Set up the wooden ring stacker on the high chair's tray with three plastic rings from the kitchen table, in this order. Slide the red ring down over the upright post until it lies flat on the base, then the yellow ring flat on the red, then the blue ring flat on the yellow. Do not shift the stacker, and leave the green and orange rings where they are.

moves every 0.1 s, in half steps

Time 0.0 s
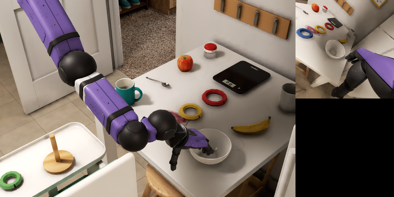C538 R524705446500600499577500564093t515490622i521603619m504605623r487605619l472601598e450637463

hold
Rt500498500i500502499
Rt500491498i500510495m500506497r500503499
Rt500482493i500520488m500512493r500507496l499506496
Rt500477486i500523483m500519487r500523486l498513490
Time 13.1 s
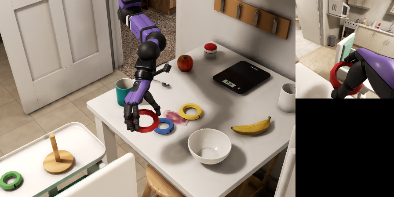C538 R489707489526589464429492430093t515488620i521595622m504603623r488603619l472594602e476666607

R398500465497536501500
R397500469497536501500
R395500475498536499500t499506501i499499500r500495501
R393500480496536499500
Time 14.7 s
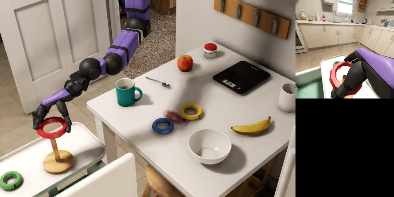C538 R412708485488582444401491508093t516488621i521595622m504603623r488602619l472594602e485669583

hold
hold
hold
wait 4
R492516498503500499500t496507500r501494501
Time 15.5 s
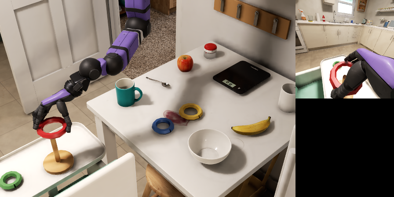C538 R413708484488582444401491508093t516488621i521595622m504603623r488602619l472594602e485669582

R483538493
R486560491502500501500
R496576499502500501500
R502584501
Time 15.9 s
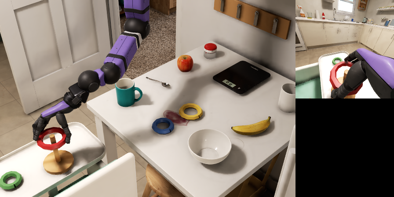C538 R410722483488583446401491508093t516488620i521595622m504603623r488602619l472594602e484669580

R499584502
R500582500
R501578503
R502564501
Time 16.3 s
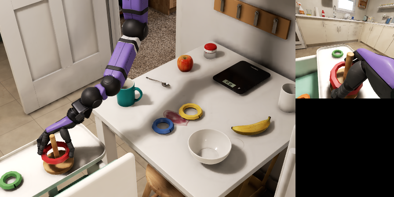C538 R410739483488583446401491508093t516488620i521595622m504603623r488602619l472594602e482668576

R499550502
R498534499
R500524500
Rr500493502
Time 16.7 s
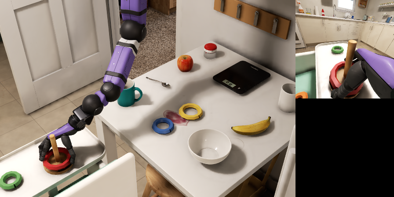C538 R410745483488583446401491508093t516488620i521595622m504603623r488602619l472594602e480668572

R502506501
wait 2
R501504503t498504501i501500500m500495501r500497501
R501502503t499500500i499500500m500501500r500500499
Rt500498499i500501500m500502500r500502500l500501499
R502502501t499497498i500503499m500503499r500500501l500502499
Rt502496498i500504499m500503499r500501501l500504498
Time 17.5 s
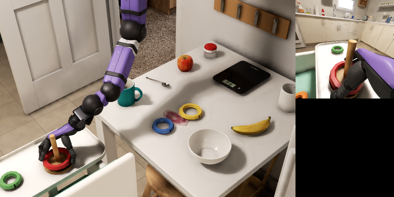C538 R410745483488583446401491508093t516485619i522597621m504606622r488605619l472596601e480668572

Rt501493497i500510496m500508495r500508497l500509495
Rt498492497i500515492m500508495r500511494l500513492
Rt499495498i500512494r500509495
Rt498501500l500507495
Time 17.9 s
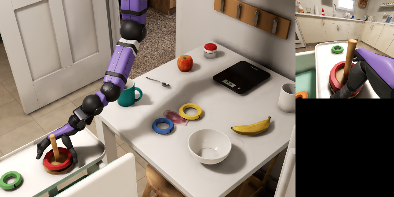C538 R410745483488583446401491508093t516477616i522611615m504614617r488614614l472608594e480668572

R500496500i500503498
R500476500
R500452500
R500424500
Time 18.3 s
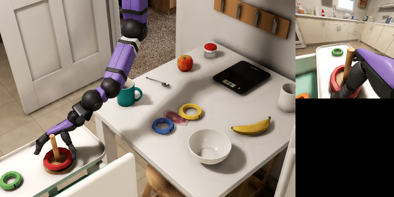C538 R410738483488583446401491508093t515480617i522613613m504614617r488615614l472610592e481668575

R500404500
R507394498502496501500
R520394496504492499500
R546410494506482500500
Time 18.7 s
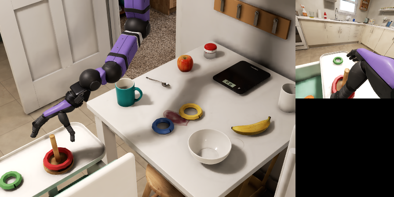C538 R414716483491584447400491504093t515480617i522613613m504614617r488615614l472610592e484669581

R570430491506470500500
R586456494508464501500
R592474496508460501500
R594490501506460500500
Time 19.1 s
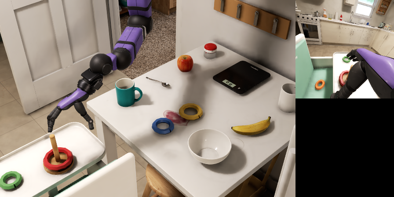C538 R432708482504587452403491477093t515480617i522613613m504614617r488615614l472610592e487669589

R592498507504460501500
R594500509504460501500
R593500511502460501500
R592500515502460501500
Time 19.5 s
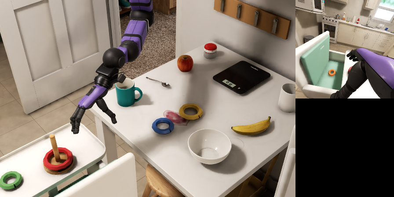C538 R452708484516589457414491450093t515480617i522613613m504614617r488615614l472610592e488667601

R590500521502460501500
R591500525503460499500
R590500527501460498500
R589500531501460498500
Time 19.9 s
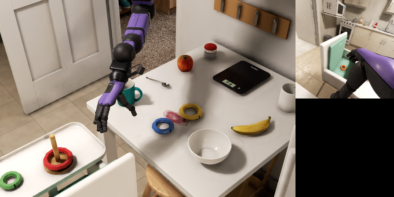C538 R472707490527590464432491427093t515480617i522613613m504614617r488615614l472610592e489665611

R588500534500460500500
R586500538500460500500
R583500541499460497500
R582500545499462496500
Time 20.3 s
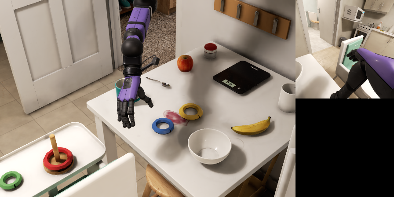C538 R490707499535590474456491411093t515480617i522613613m504614617r488615614l472610592e491662620

R581500547499462496500
R578500550499460496500
R575500554499460496500
R572500557499460496500
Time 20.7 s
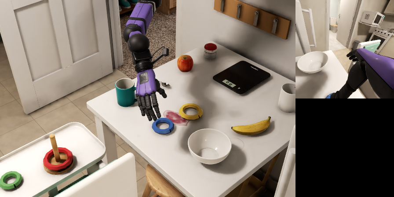C538 R507707510543589485483491402093t515480617i522613613m504614617r488615614l472610592e496659625

R571502561499460496500
R568502564502460494500
R565502567502460494500
R561508566500460494500
